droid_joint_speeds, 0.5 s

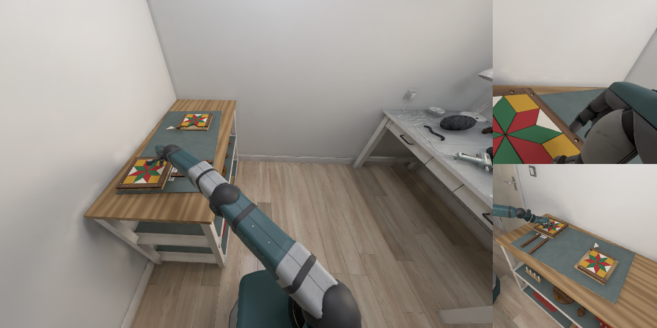R joints -48 75 27 20 21, 623 671 79, 9 43 -90, 82 48 31, 22, tips 15 21 124, 15 72 125, 6 44 74. Torso joints 546. Base. Camera 20 178 680, 71 4 -71, 6 -100 0

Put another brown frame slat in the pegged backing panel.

[0.09, -0.57, 1.06, -0.35, 0.35, 0.77, 0.000, 0.000, 0.000, 0.000, 0.000, 0.000, 0.000, 0.000, 0.000, 0.000, 0.001, 0.000, 0.000]
